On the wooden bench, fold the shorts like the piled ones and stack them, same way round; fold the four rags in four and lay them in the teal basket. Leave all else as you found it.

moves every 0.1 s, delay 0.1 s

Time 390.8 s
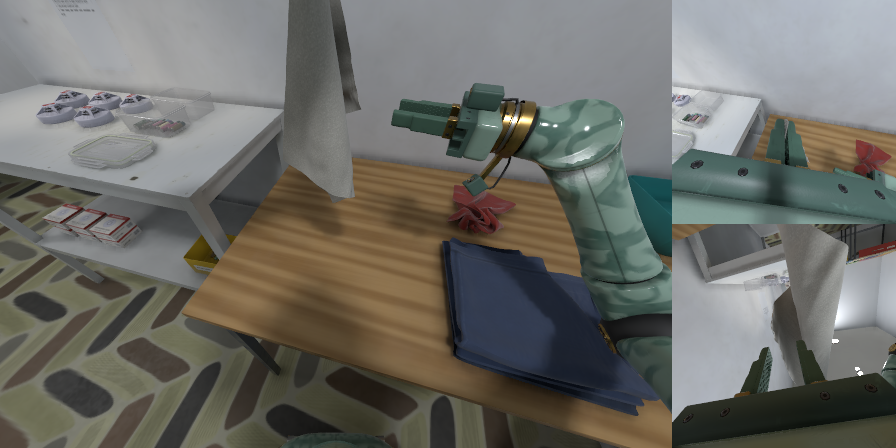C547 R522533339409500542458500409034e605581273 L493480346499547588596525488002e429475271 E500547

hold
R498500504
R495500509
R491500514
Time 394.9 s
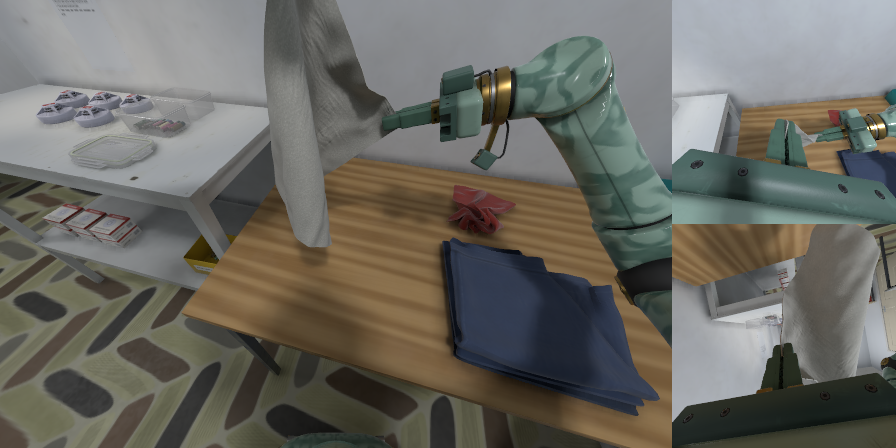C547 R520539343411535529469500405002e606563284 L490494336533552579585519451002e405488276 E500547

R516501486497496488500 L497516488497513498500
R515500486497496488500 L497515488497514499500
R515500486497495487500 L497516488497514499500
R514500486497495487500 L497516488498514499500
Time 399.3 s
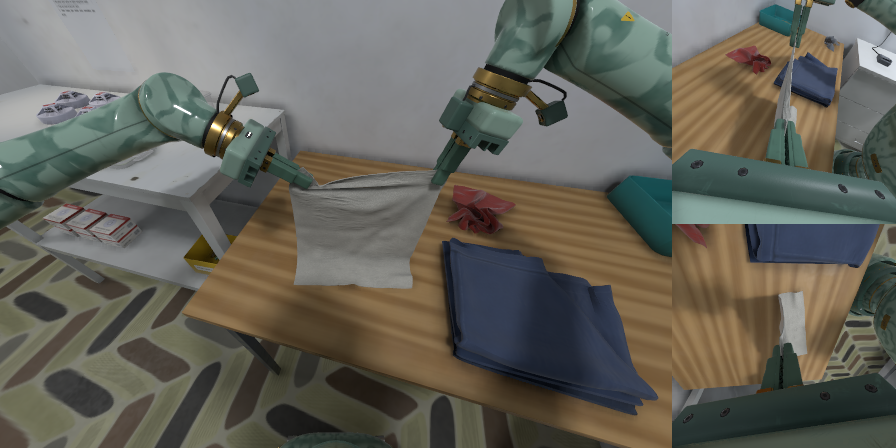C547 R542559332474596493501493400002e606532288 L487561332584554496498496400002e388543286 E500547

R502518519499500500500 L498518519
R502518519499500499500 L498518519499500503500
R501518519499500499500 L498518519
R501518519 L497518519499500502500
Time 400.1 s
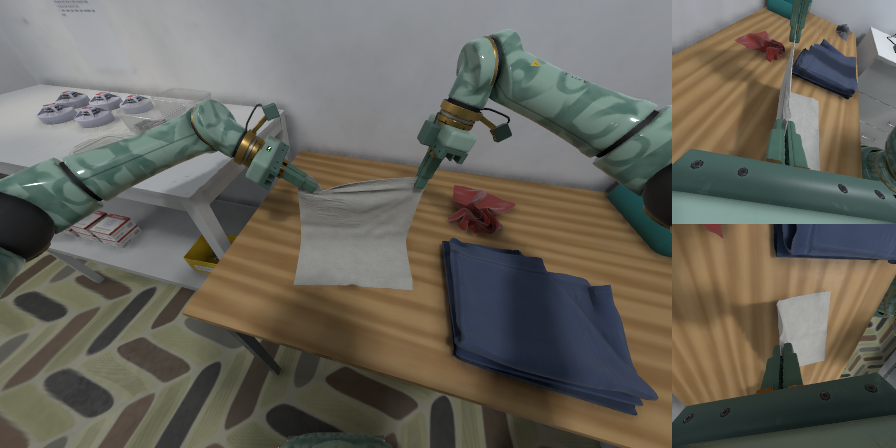C547 R542575348473596488501488401002e596536295 L487576348582557494496494400002e399549294 E500547

R502519519499500499500 L497519518
R503519519 L498518518500499503500
R503519519 L497518519501499503500
R503519519 L497519519503499504500
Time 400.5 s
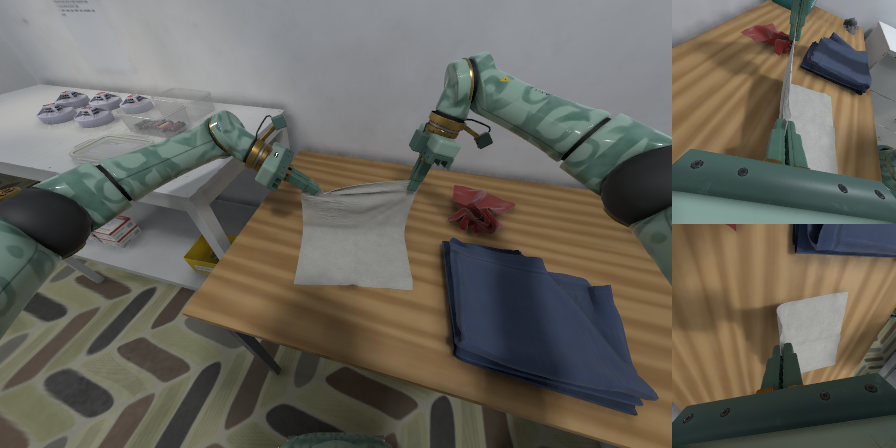C547 R542583356474595486502486401002e588539299 L487584356581558494497494400002e407551297 E500547

R503518519503500499500 L497518518504498505500
R503514515 L497514515504497504500
R503511511503501499500 L497510510503498503500
R502506506 L496506505502499503500
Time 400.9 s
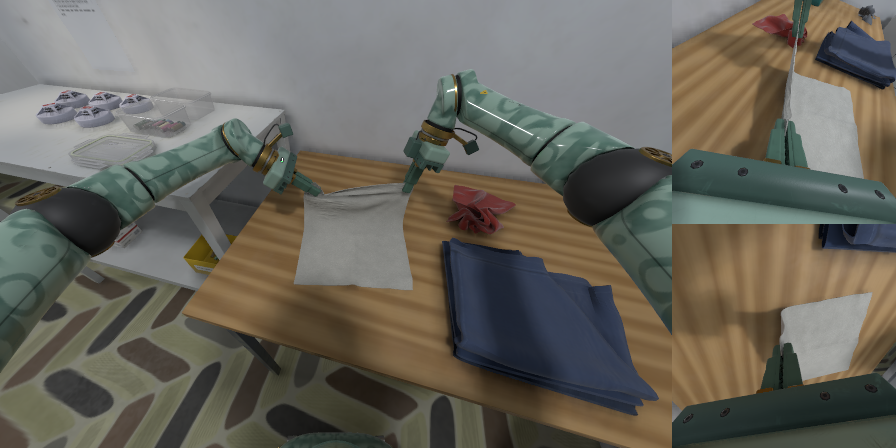C547 R542590364473596488502488401002e580541301 L487592364579561498499499400002e413553299 E500547

L496502502
hold
hold
R503501500
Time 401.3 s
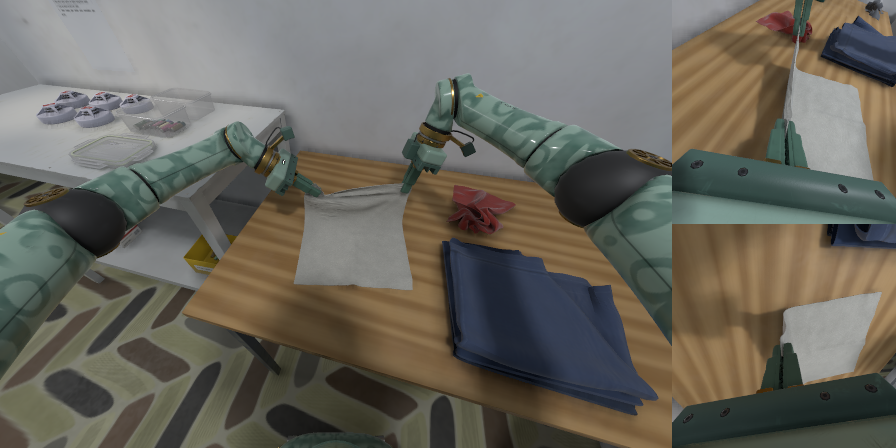C547 R542591365474596490501490401002e579542302 L487593365578562500500500400002e414553299 E500547

hold
R503499498 L497498499
R502497494502501499500 L497494496500501501500
R501494489503502499500 L496490492501502501500
R501491483505502500500 L496487487502503501500
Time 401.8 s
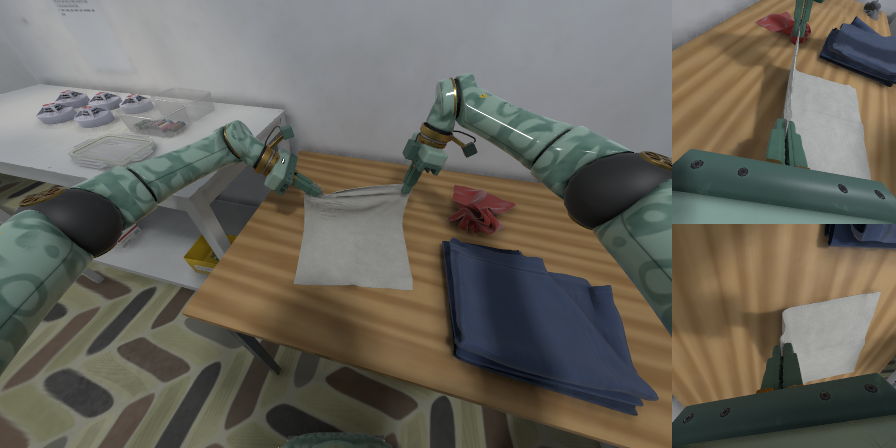C547 R542590363474596492500492400002e584542300 L487591363579562499498501400002e412553299 E500547

R500490479506502500500 L497486484503504501500
R500491477506503500500 L497488483503505501500
R499493478506503500500 L496491483503505501500
R499496479505502501500 L497494483503505501500
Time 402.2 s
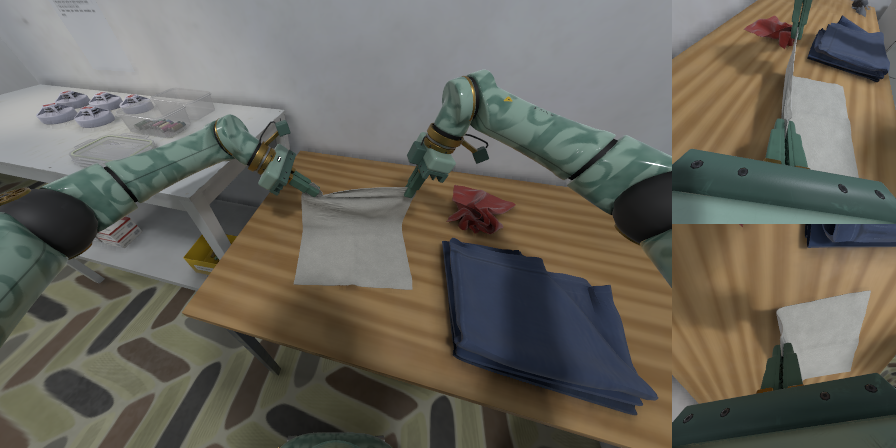C547 R541587355474597502497501400002e595543295 L487587357579562497493505400002e407552297 E500547

R499498481505502501500 L497496483504507501500
R500500481505501500500 L497498482506511500500
R499501481506500500500 L497500481508514500500
R499503481506500500500 L497502481509515500500
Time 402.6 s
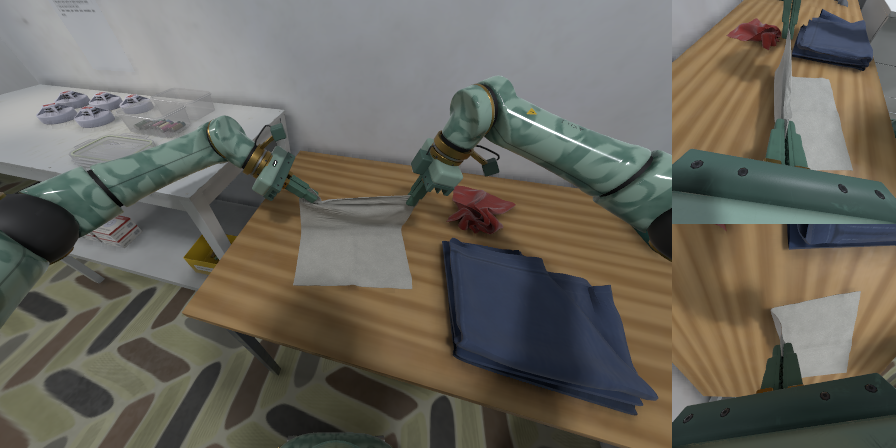C547 R541586347474596510495509401002e603546290 L486586350578562492480513403002e402551295 E500547

R499504482505500500500 L497502481509514500500
R499505483505500500500 L496503481508514500500
R499505483506500500500 L496503482508515500500e495496498
R499505484505500501500 L498503482509515500500
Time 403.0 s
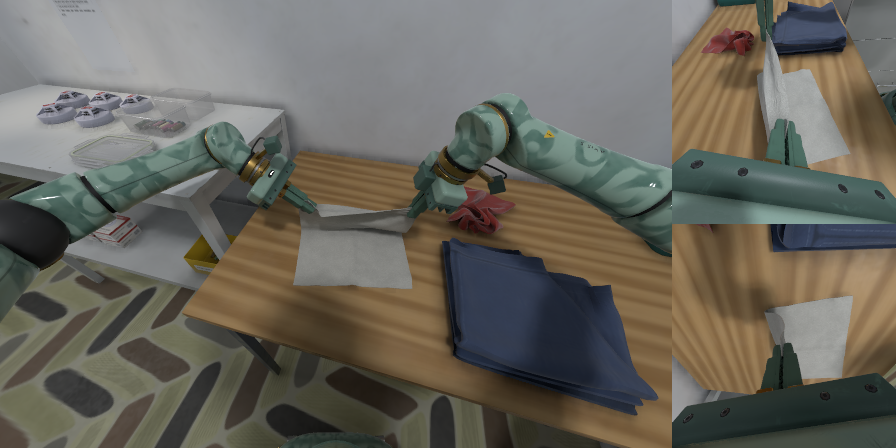C547 R540588340474595518495517402002e609549285 L485587342577562484461526412002e400552293 E500547

R499506484505500501500 L498505483509514500500
R499506485505500500500 L498506484508514500500
R498507485505500500500 L498508485509514500500
R499509485505500500500 L499509485509514499500
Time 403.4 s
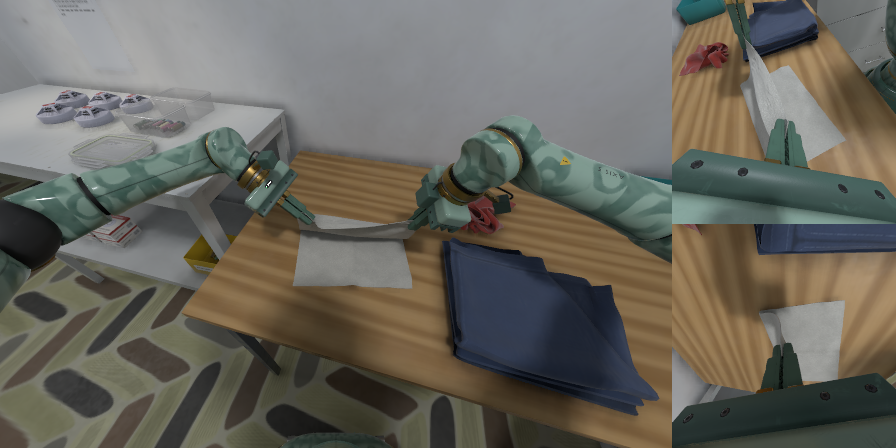C547 R540591332474593526495526404002e615552279 L485590334573564476442539428002e398552292 E500547

R499509486505500500500 L498510485508515499500
R499509487505500500500 L498510486509515499500
R498510487505500500500 L499510487509514499500
R498510488505499500500 L499510487508514500500
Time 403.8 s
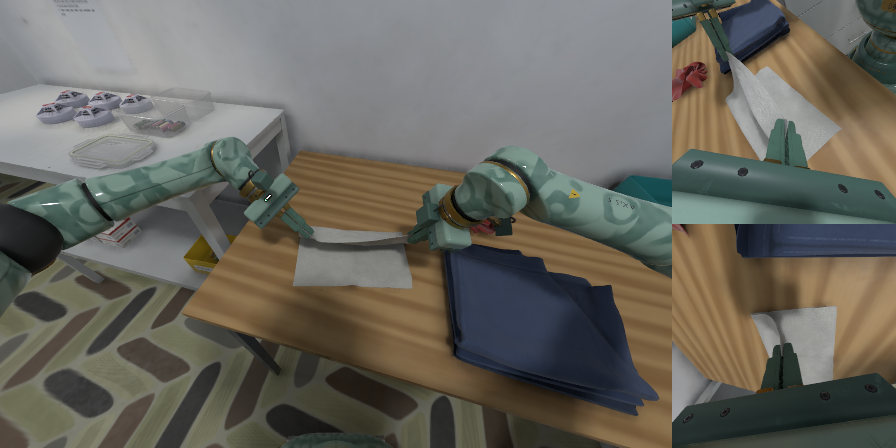C547 R540595327475591532495532405002e617554276 L484594329569566470430547446002e398553292 E500547

R499510488504499500500 L499511487508514500500
R499511489504500501500 L500512488509514499500
R499512489505500500500 L499513489509515499500
R499512490505500500500 L499513489509514499500
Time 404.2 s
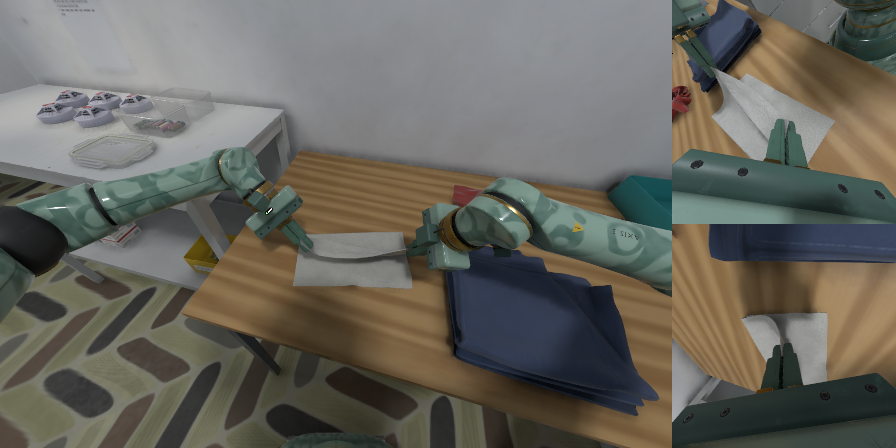C547 R539600323474589539495539408002e619557272 L484600324562570465422554468002e399554292 E500547

R499513491505500500500 L499513489509514499500
R499514490504500500500 L499514489508514499500
R499515490504500500500 L499515490508513500500
R499517491504500500500 L499518490508512500500
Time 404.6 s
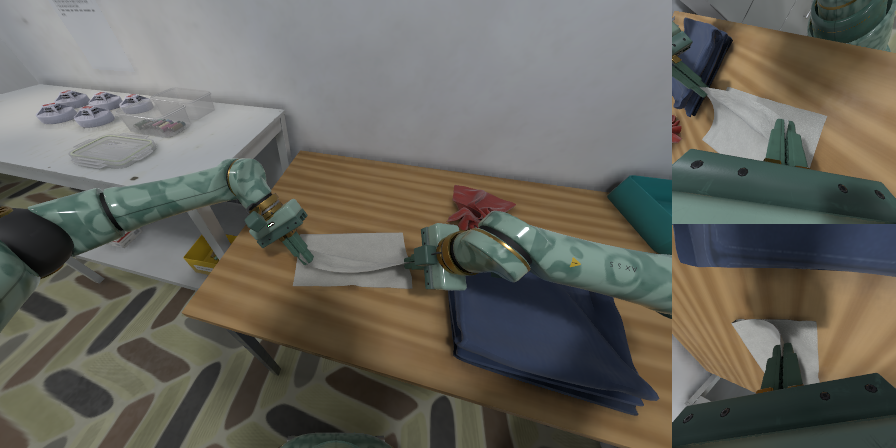C547 R539606319475586544495545411002e620561269 L483606319556573461419557492002e400555292 E500547

R499517491e502506494 L500517490506510499500
R500514493502500500500e502497499 L500513492505508499500
R500509496e502493502 L500508495503505500500
R500503498e501495501 L499504498
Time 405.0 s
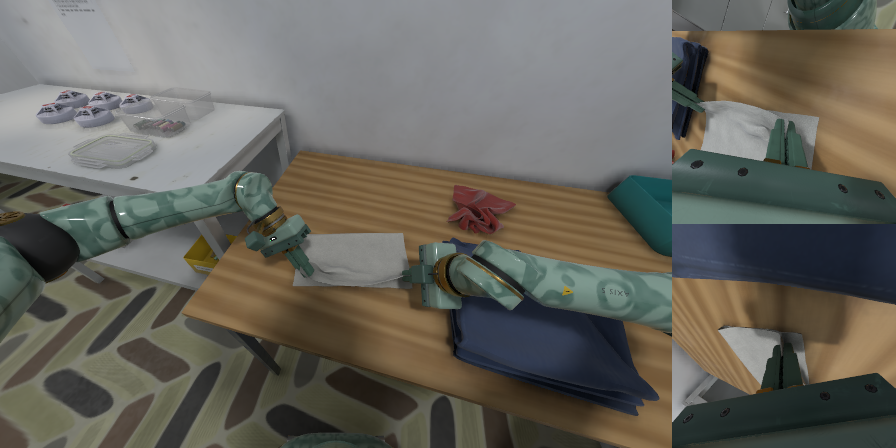C547 R538613316475584548495548413002e621562267 L483613315551577460419558509002e400557292 E500547

hold
hold
hold
R500500499500500500510 L500498500500500500510
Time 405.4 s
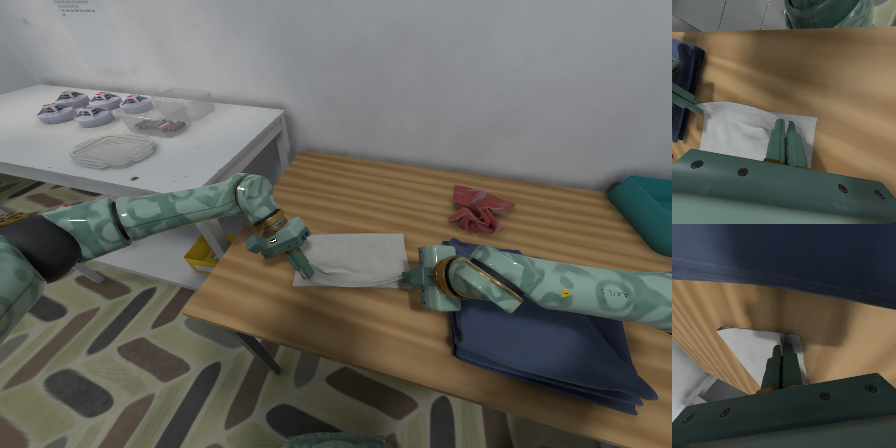C547 R539614316475584548495548413002e621562267 L483613316550577460419558509002e400558292 E500547

R500499498500500500520 L499498500501500500518
R500498498 L498498500
R500498498e501496501 L498498499
L499498499
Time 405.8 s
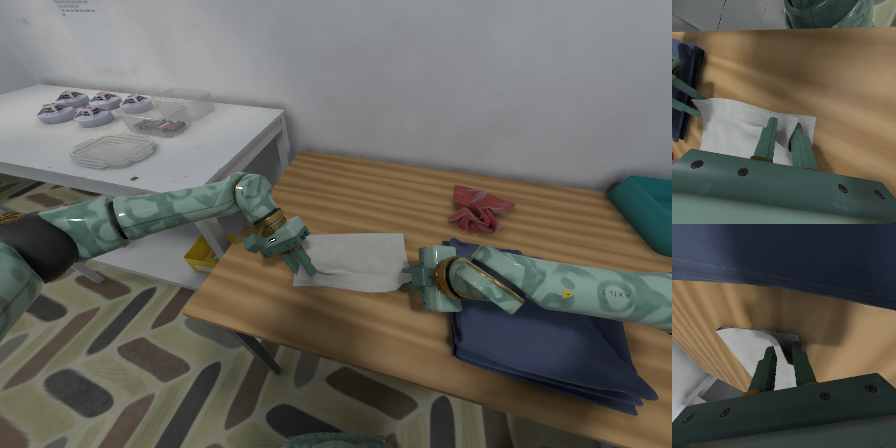C547 R539613315475584548495548413022e622562267 L482613316550577461419558510020e400557292 E500547

hold
hold
hold
R502494494 L495494503500497499500
R503488488500500500504 L490488507500493499504
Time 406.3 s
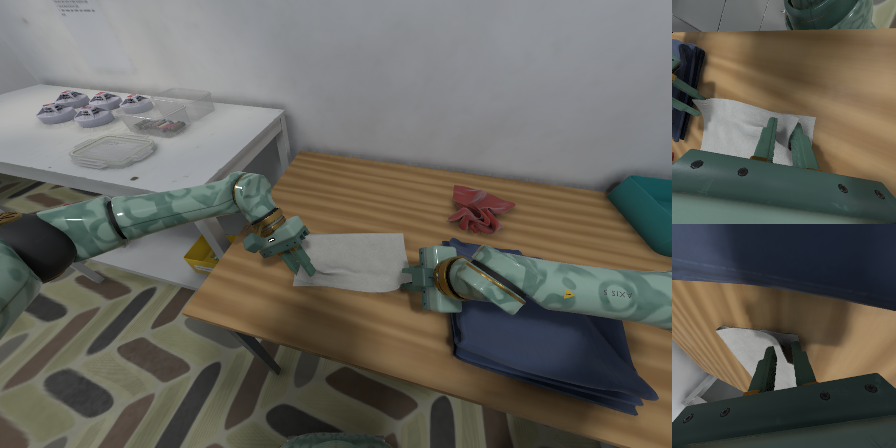C547 R539613315475584548495548413022e622561267 L482613316550577461419558510020e400557292 E500547

R504484486 L485482508500489500500
R504482487499498499505 L483480508499487501500
R502482492498493496500 L485481505500490502500
R500483499498489492505 L487483502500494504500
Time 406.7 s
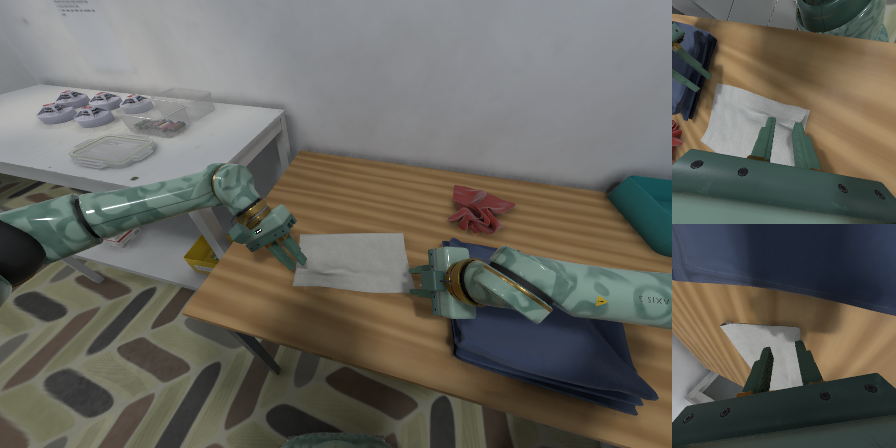C547 R540607310475584547496548412031e624557265 L476606319556577468418558497024e393554288 E500547

R497484503497487491500 L488485499500496505500
R496485505497487491504 L489487496500497505504
R495485506497486491500 L490487494500497504500
R495486506497486491505e488483519 L491487494500497504500
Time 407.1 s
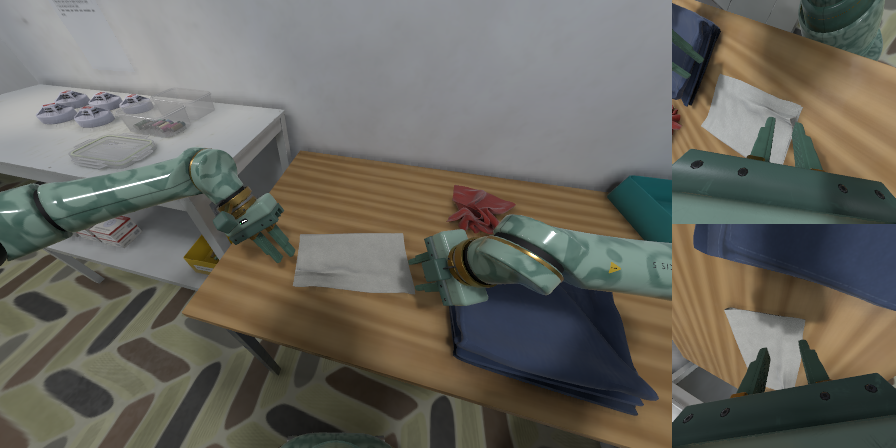C547 R539600310477589539518543412040e622552270 L471599319553581473415552491028e388549286 E500547

R494487507497487491500 L491488494500497505500
R494489508497487491504 L491488495500497505500
R493491508497486491500 L491487496500496505500
R493492508497486491506 L490486497500496505503
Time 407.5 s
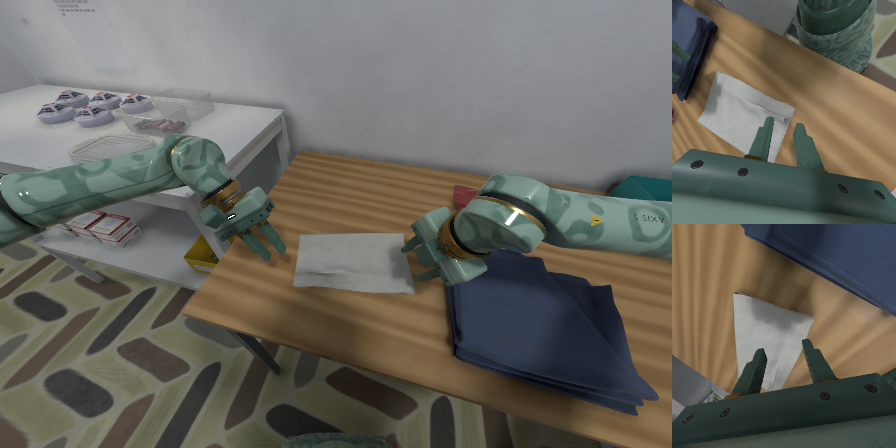C547 R537594313483594530542535416049e617545279 L467594317548584476412546487028e385545284 E500547

R493493507497486493500 L490484498500496504500
R492494508497485494504 L490483500500496503500
R491495508497485495500 L490483501500495503500
R490495508497485496506 L489483501500494504500
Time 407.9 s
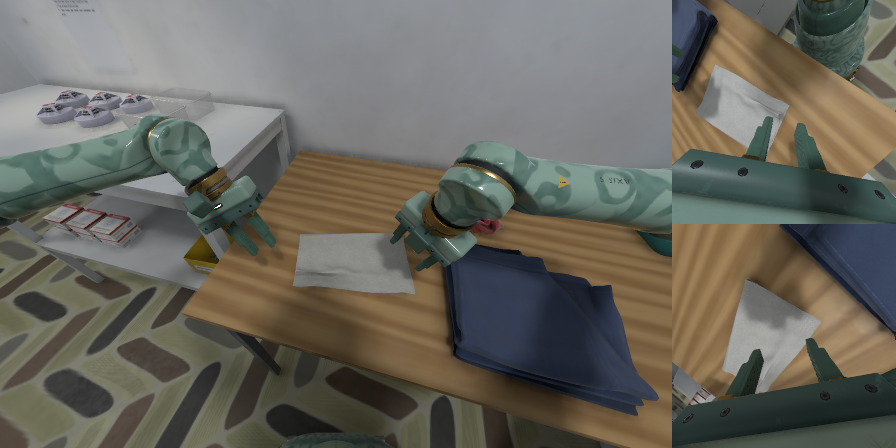C547 R533591317488597522563525426059e610540285 L463587316544587479411541481031e383540282 E500547

R489495509498484497500 L489481501500494504500
R489495510498484497505 L489480501500495503503
R488496510497484496500 L489480501500495503500
R486496510497484496505 L489480502500495503500
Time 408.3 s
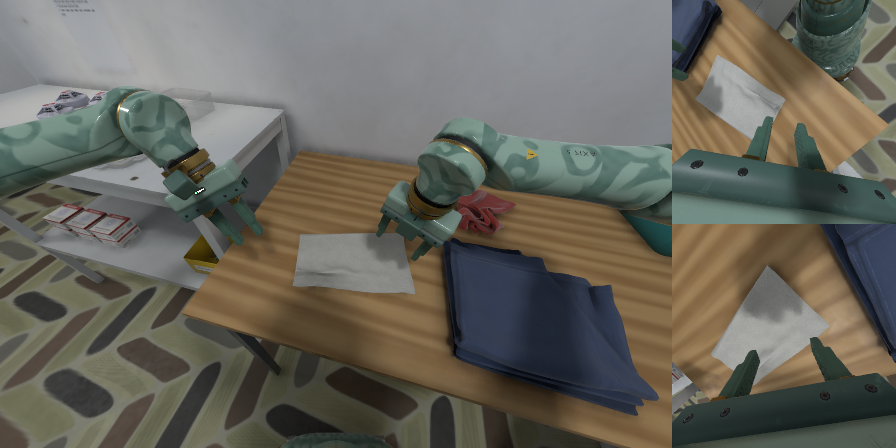C547 R528589321489598515580518443070e604537290 L458579317541589483411536473034e380536279 E500547

R485496511498484496500 L489480502501494503500
R486497512498485496505 L488479502501494504500
R485497512497485496500 L488478502500495504500
R484497512497484496505 L488478503500495503503e499485496
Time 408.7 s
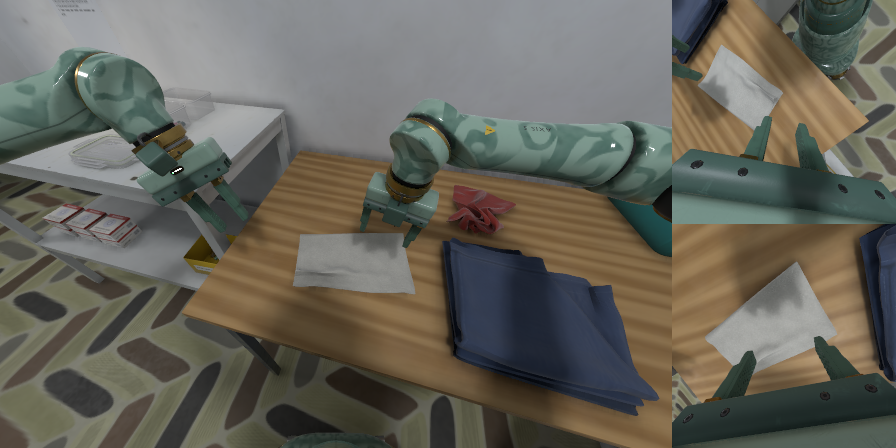C547 R522588326492599508592510463080e595534296 L453571318538592487412532466034e379531277 E500547

R483498513498484496500 L488478503500495503500
R483498512498485496503 L488477502500495503500
R486498510498488497500 L490481501500495503500
R490498508499491498500 L493487501501497502500
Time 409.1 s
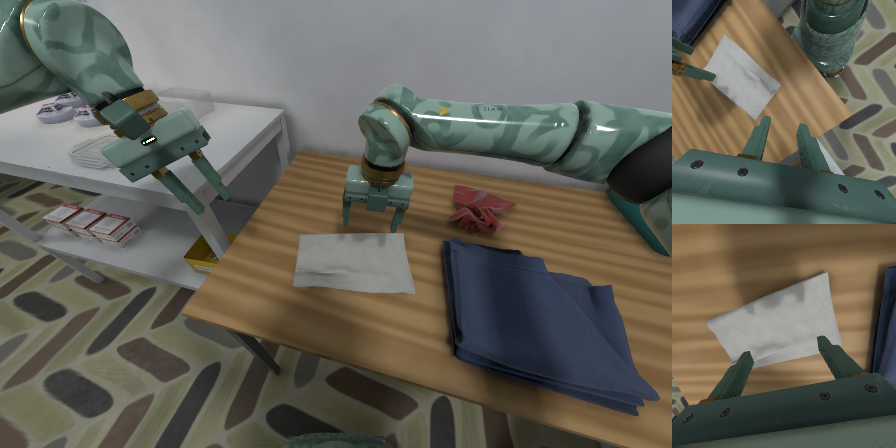C547 R515587331497600502599503486088e583530300 L447561319535593490413528459037e378525275 E500547

R495500504 L497493501501499501500
R498500500500499500500
hold
hold
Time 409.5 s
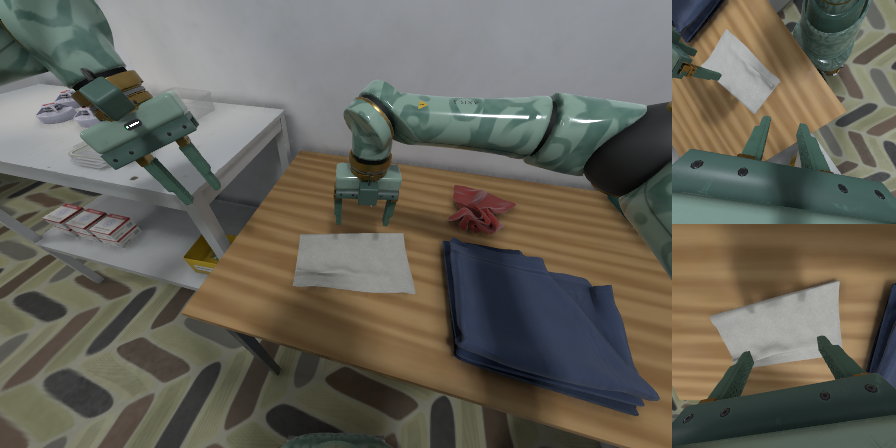C547 R512587333499600500600501494088e578529301 L446557319533594491414527457037e378523274 E500547

R499506499
R498513499
R498521499
R497526498500500500497
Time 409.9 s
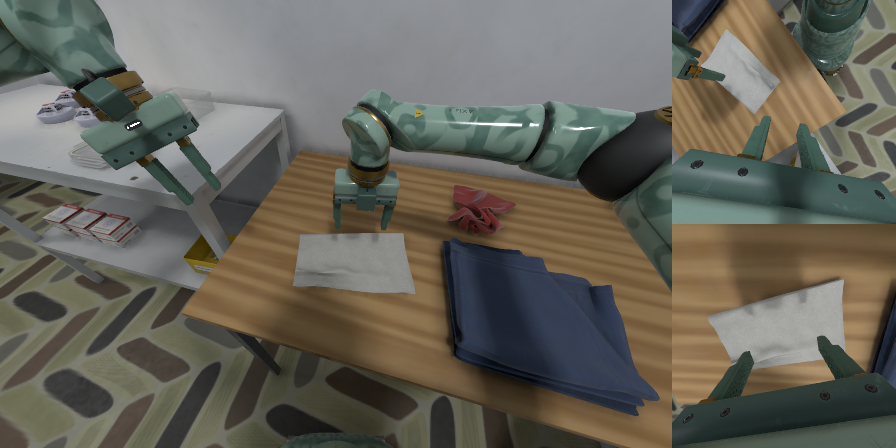C547 R511591333499600500600501494088e578531302 L446557319533594491414527457037e378523274 E500547

R496529497
R496530497
R496530498
R496528498
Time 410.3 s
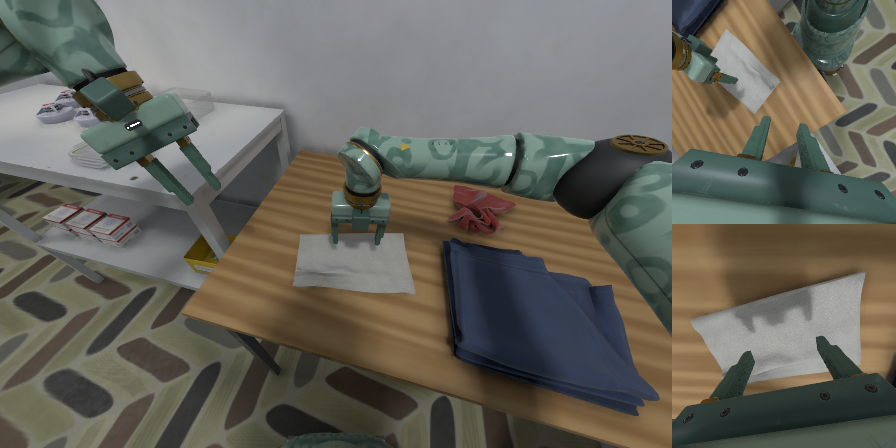C547 R509604332499600500600501494085e576538302 L446557319533594491414527457037e378523274 E500547

R497522498
R498516498
R499508498
hold
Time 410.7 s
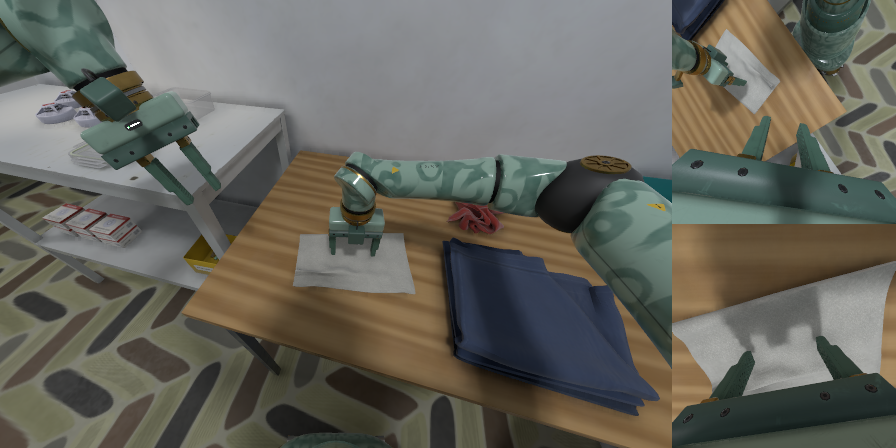C547 R508613331499600500600501494085e574545303 L446557319533594491414527457037e378523274 E500547

hold
R500499500
hold
R500502500
R500505499
R500507499
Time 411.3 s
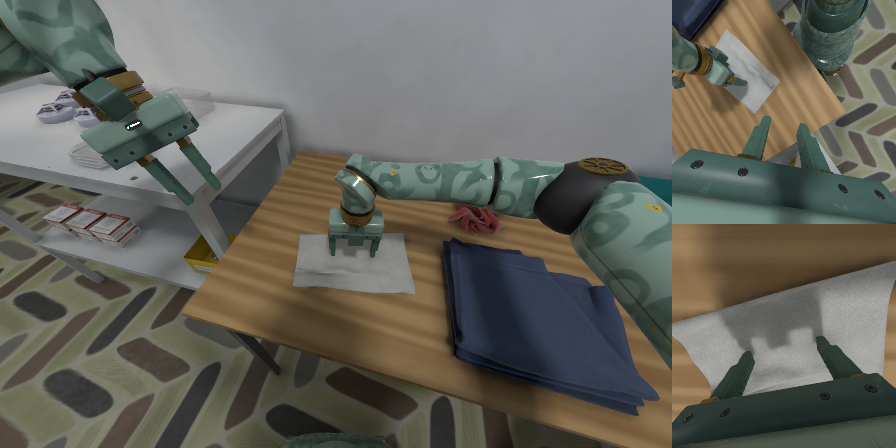C547 R508614332499600500600501494085e574545303 L446557319533594491414527457037e378523274 E500547

R500508499
R500507499
hold
R500502500500500501497
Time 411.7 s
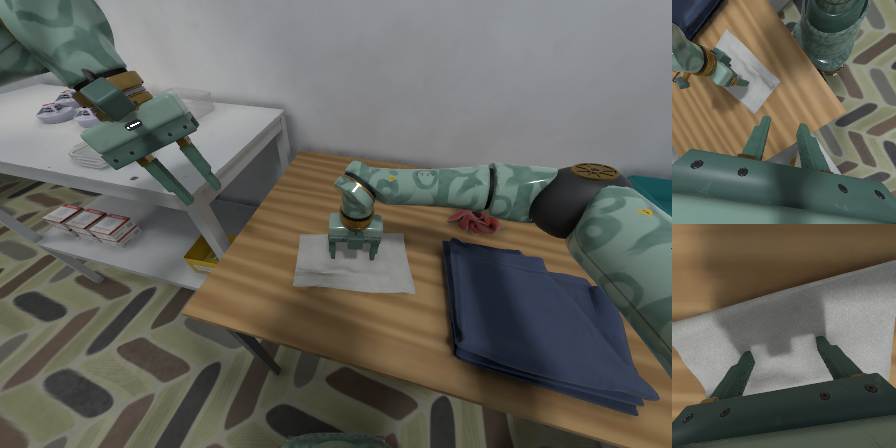C547 R508616332499600500600501494085e574547303 L446557319533594491414527457037e378523274 E500547

R500502500500500501496
hold
R500502499500500500503
hold
